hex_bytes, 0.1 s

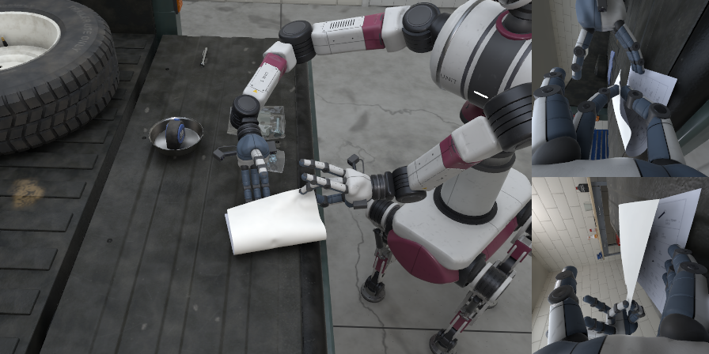R 3 799 820, 19 26 -95, -5 97 26, 126, tips 0 -76 145, 23 74 147, 0 74 147, -23 74 146. L 113 812 826, -99 14 1, 14 98 14, 0, tips 0 8 145, 23 -82 144, 0 -7 149, -23 -88 141. Camera 882, 1 68 73, 100 -2 0

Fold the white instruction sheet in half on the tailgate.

80080080080080080000080080080080080080080080080080080080081483280E7C97F684FFFA800800800800800800800800800800800800
